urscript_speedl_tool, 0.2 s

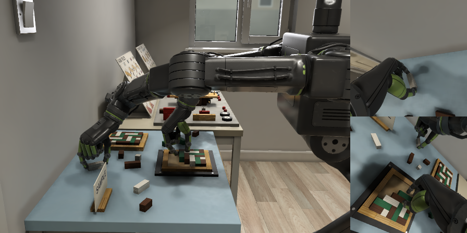R 22 383 937, 31 95 0, -95 31 1, 10, tips 15 29 124, 15 65 125, 6 43 74, -10 40 66, -22 40 59. L -231 398 873, 0 100 -1, 84 0 54, 27, tips 15 -17 125, 15 -75 125, 6 -44 65, -10 -41 58, -21 -40 53. Base. Camera 419, 0 28 96, 100 -1 0

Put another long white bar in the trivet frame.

speedl(in_tool([-0.005, -0.009, -0.023, -0.02, -0.01, -0.02]), a=5) # right
rq_move(219) # right
set_thumb([0.000, -0.032, 0.000]) # right
set_index([0.001, 0.034, 0.001]) # right
set_middle([0.000, 0.000, 0.000]) # right
set_ring([0.000, 0.000, 0.000]) # right
set_little([0.000, 0.000, 0.000]) # right
speedl(in_tool([-0.002, 0.008, -0.026, 0.00, 0.00, 0.00]), a=5) # left
rq_move(221) # left
set_thumb([0.000, 0.000, 0.000]) # left
set_index([0.000, 0.000, 0.000]) # left
set_middle([0.000, 0.000, 0.000]) # left
set_ring([0.000, 0.000, 0.000]) # left
set_little([-0.002, -0.005, -0.005]) # left
set_base([0.000, 0.000, 0.00])
